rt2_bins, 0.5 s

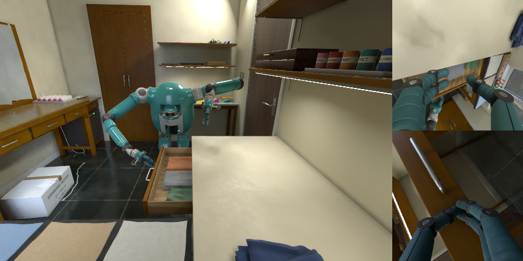R 556 -71 719, 43 86 -27, -49 -3 -87, 0, tips 0 -3 144, 12 5 146, -12 5 146. L 512 258 996, 55 -16 -82, 83 0 56, 32, tips 0 25 145, 12 -24 146, -12 -24 147. Base. Camera 1572 162 1347, -93 3 -36, 3 100 1

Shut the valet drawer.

0 128 161 128 128 128 128 255 128 128 128 128 128 128 128 129 128 128 128 128 128 128 128 191 128 128 128 128 128 128 128 128 128 128 128 128
